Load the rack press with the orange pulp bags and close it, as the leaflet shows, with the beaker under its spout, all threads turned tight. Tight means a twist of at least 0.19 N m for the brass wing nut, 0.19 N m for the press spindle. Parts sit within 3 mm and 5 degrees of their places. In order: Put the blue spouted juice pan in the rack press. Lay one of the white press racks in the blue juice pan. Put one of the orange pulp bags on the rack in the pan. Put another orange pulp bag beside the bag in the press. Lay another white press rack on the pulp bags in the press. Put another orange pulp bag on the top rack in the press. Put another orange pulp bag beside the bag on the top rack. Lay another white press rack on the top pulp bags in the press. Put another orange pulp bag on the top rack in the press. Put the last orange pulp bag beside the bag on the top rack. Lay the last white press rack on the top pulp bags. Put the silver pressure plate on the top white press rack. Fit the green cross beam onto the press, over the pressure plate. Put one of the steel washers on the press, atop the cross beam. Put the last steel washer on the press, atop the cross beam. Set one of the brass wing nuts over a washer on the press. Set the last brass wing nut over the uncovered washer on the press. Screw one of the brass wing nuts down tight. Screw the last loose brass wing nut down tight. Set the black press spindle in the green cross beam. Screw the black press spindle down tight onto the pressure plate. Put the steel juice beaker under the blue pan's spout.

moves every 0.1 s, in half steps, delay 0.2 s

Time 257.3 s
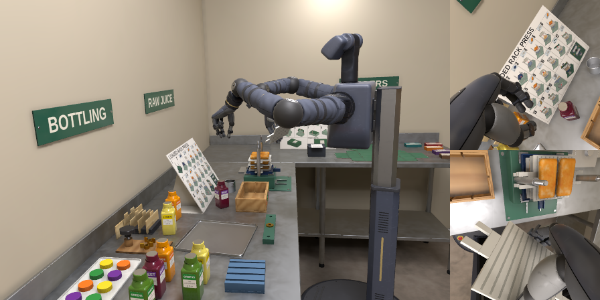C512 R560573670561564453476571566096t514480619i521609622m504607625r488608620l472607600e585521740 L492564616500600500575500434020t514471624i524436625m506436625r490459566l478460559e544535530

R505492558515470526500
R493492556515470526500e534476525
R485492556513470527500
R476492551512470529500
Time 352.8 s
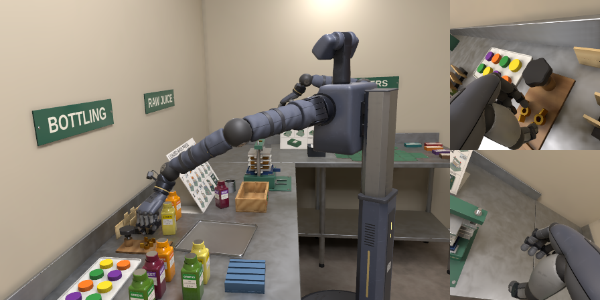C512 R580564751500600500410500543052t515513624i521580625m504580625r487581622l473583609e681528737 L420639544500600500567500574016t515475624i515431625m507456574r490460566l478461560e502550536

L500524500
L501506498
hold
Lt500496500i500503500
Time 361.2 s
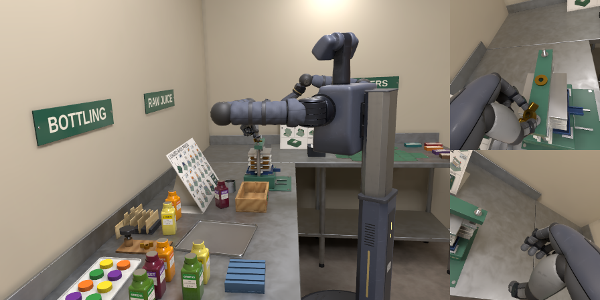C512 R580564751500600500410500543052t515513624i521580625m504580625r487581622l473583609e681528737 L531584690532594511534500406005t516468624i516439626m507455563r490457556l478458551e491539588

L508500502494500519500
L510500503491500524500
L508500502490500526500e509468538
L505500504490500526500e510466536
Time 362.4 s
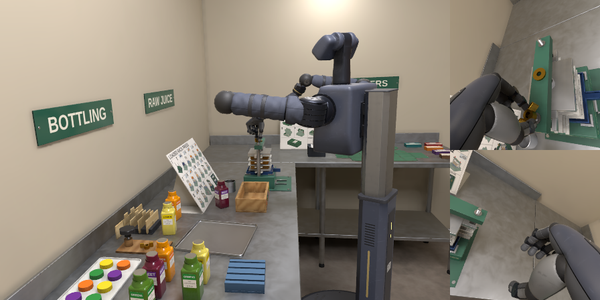C512 R580564751500600500410500543052t515513624i521580625m504580625r487581622l473583609e681528737 L533584691500600500534500406006t516468624i516439626m507455563r490457556l478458551e494529601

L500512500
L500508500500504500500
L500504500500520500500
L500504500500536500500
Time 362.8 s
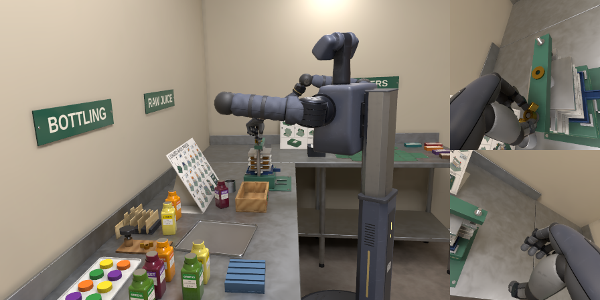C512 R580564751500600500410500543052t515513624i521580625m504580625r487581622l473583609e681528737 L533586691500600500534500406006t516468624i516440625m507455563r490457556l478458551e494530601

L500504500500546500500
L500504500500548500500t500489497
L500504500498548499500e496504486
L500504500498546499500
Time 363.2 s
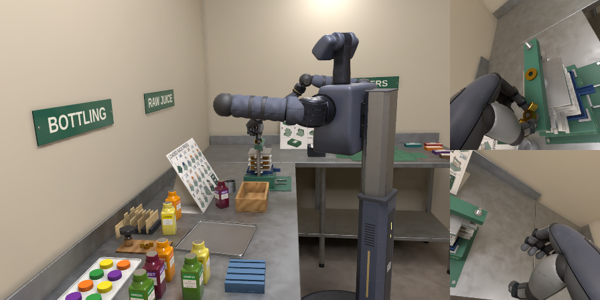C512 R580564751500600500410500543052t515513624i521580625m504580625r487581622l473583609e681528737 L533586691499600500512500401006t517468624i516440625m507455563r490457556l478458551e493532598

L500504500501546498500
L500504500501544498500
L498504499500528500500
L500502500500512500500
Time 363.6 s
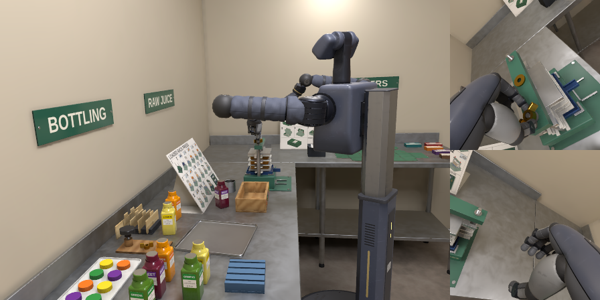C512 R580564751500600500410500543052t515513624i521580625m504580625r487581622l473583609e681527737 L533586691500600500474500404006t517468624i516440625m507455563r490457556l478458551e492534595

hold
hold
Lt500491498i501508497
L500504500t500497499i500503499
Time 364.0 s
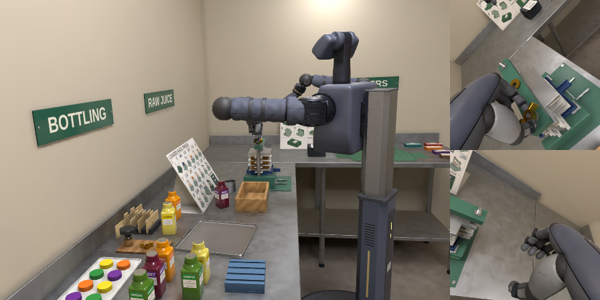C512 R580564751500600500410500543052t515513624i521580625m504580625r487581622l473583609e681527737 L533586691500600501465501406006t517468624i516440625m507455563r490457556l478458551e492535595

Lt500501500i500499500
Lt500502500i500498500
Lt500503500i500497500
Lt500504500i500496500
hold
Lt499501500i499496500m500501505r500502504l500501501
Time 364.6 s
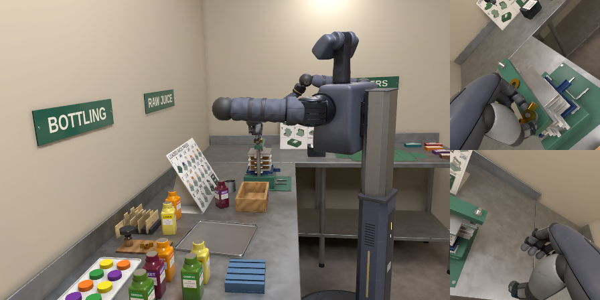C512 R580564751500600500410500543052t515513624i521580625m504580625r487581622l473583609e681527737 L533587691500600500465500406010t517471624i516437625m507455563r490457556l478458551e492535595

L501494498t499500500m500501506l501502505
L499468498t499500500m500500506r500502507l500501504
L494442494500496500500t499502500i500498500m500500502r500500504l500501503e502462492
L475438473498480499500m499500502r500500502l500500502e498460466
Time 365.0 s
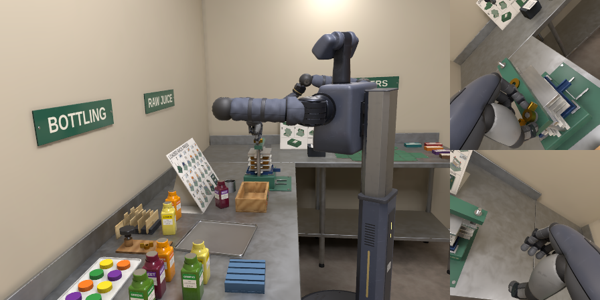C512 R580564751500600500410500543052t515513624i521580625m504580625r487581622l473583609e681527737 L533586691500600500465500406014t516474624i515433625m507456568r490459559l479460554e492534595

L451448449500464500500m499500502r500500502e495466434
L433464431500454500500l500500502e495472413
L427478425500450500500m500500502r500500502
L425486425500450500500m500500502r500500502l500500502
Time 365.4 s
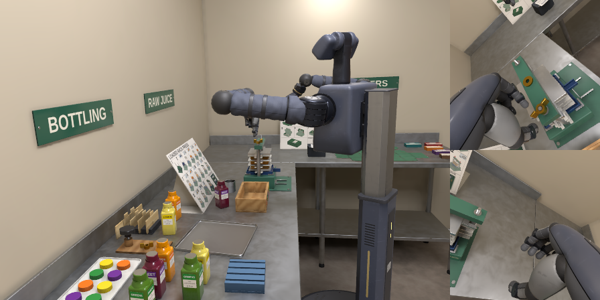C512 R580564751500600500410500543052t515513624i521580625m504580625r487581622l473583609e681527737 L527575686500600500478500402016t515475624i515431625m506456570r490459563l478460557e492528587

L425490425500452500500m500500502
L427494425498452499500m500500502
L427496423498452499500m500500502r500501501l501501501
L425498423498452501500e517500430
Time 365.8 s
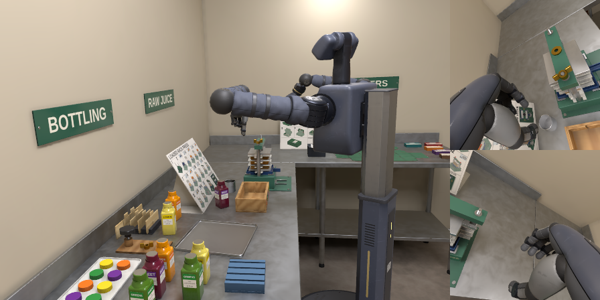C512 R580564751500600500410500543052t515513624i521580625m504580625r487581622l473583609e681528737 L511571669500600501515501401017t515475624i515431625m506456572r490459565l478460559e492526568

L425500423499452502500
L427504423500452500500
L427506423498452499500
L427508423498452501500
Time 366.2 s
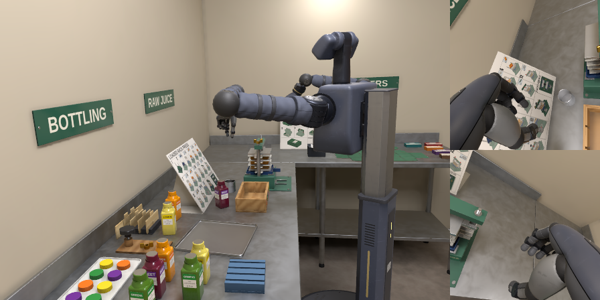C512 R580563751500600500410500543052t515513624i521580625m504580625r487581622l473583609e681527737 L495571653500600500549500413017t515475624i515431625m506456574r490460566l479461560e495527551

L427510423499450502500
L428512422500450500500
L430514422500452500500
L432516423498452501500e518508468
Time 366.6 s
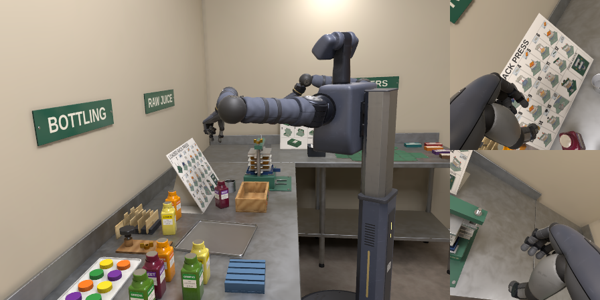C512 R580564751500600500410500543052t515513624i521580625m504580625r487581622l473583609e681527737 L477573634500600500580500440017t515475624i515431625m506456574r490460566l479461560e501532537

L432518421498452501500e517508472
L432522421500452500500e515510477
L435526419500452500500e515512477
L438526416499452502500e514508481
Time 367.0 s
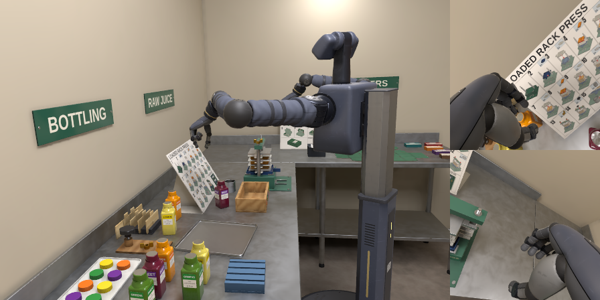C512 R580564751500600500410500543052t515513624i521580625m504580625r487581622l473583609e681527737 L462577617500600500596500472017t515475624i515431625m506456574r490460566l479461560e505534530

L442524415499450502500
L445526414498450499500
L447528415498450499500
L449530413499450502500
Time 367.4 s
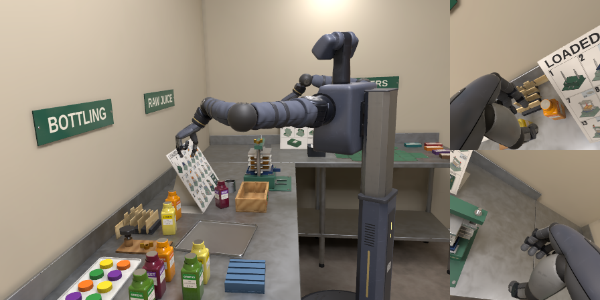C512 R580564751500600500410500543052t515513624i521580625m504580625r487581622l473583609e681527737 L450581601500600500600500504017t515475624i515431625m506456574r490460566l479461560e507536527

L452532412499452502500
L454536411500452500500
L456538411500450500500
L457544414498450501500
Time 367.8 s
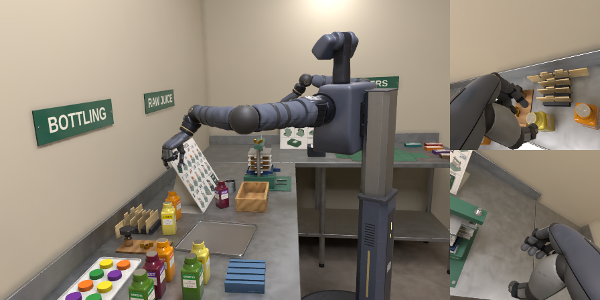C512 R580564751500600500410500543052t515513624i521580625m504580625r487581622l473583609e681527737 L438589580500600500590500544017t515475624i515431625m506456574r490460566l479461560e509538525

L461550417498450501500
L464558420500452500500
L467564423500454500500e480504523
L470570426500466500500e481504521
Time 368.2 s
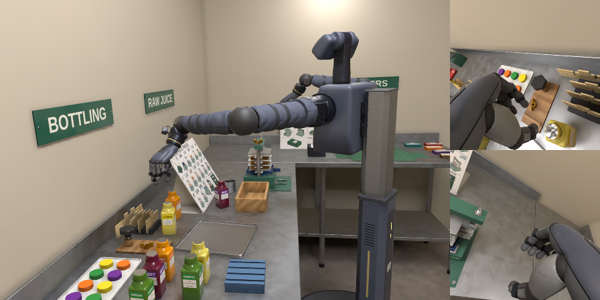C512 R580564751500600500410500543052t515513624i521580625m504580625r487581622l473583609e681527737 L429599562500600500567500574017t515475624i515431625m506456574r490460566l479461560e506539528

L473576431499478502500
L477582437
L482584442
L485588445
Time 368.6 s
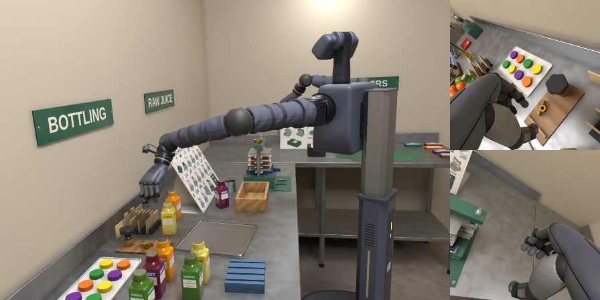C512 R580564751500600500410500543052t515513624i521580625m504580625r487581622l473583609e681527737 L422615546500600500549500587017t515475624i515431625m506456574r490460566l479461560e503542533

L487584454
L494554473
L499518491
hold
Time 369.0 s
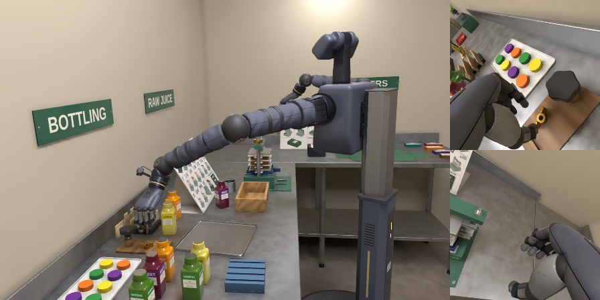C512 R580564751500600500410500543052t515513624i521580625m504580625r487581622l473583609e681527737 L419633535500600500549500587017t515475624i515431625m506456574r490460566l479461560e501548537

hold
hold
hold
L500508500500486500500
